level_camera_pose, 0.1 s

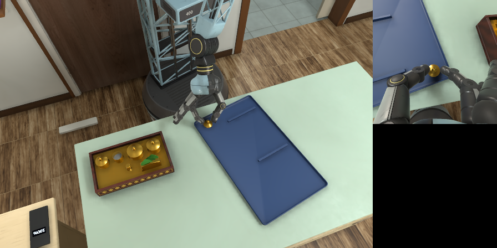R 53 900 584, 5 80 -59, -99 -3 -13, 24, tips 0 -24 176, 30 124 157, 0 23 178, -30 121 160. Camera 948, -3 85 53, 100 3 0
R513725396505580441401497487024t500500500i500500500m500500500r500500500

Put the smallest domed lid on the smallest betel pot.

R513727396505580440401497487021t500502500i500501500m500498500r500503497
